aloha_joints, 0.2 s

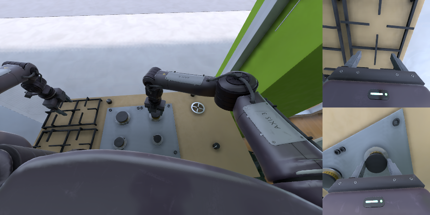R joints 81 -9 -105 64 -73 -2 -12, 453 108 926, 0 1 -100, -7 -100 -1, 63. L joints 93 79 -120 60 -67 14 -2, 381 657 947, 1 0 -100, 97 25 0, 88. Torso joints 840. Base. Head 10 58. Camera 124 17 1536, 52 9 -85, 17 -98 0
[1.628, 1.387, -2.087, 1.042, -1.163, 0.238, -0.043, 0.80, 1.419, -0.164, -1.836, 1.114, -1.279, -0.032, -0.205, 0.57, 0.840, 0.000, 0.000, 0.000, 0.174, 1.014]

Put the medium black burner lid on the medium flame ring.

[1.593, 1.376, -2.090, 1.033, -1.130, 0.254, -0.024, 0.43, 1.413, -0.167, -1.841, 1.108, -1.273, -0.034, -0.209, 0.52, 0.840, 0.000, 0.000, 0.000, 0.175, 1.014]
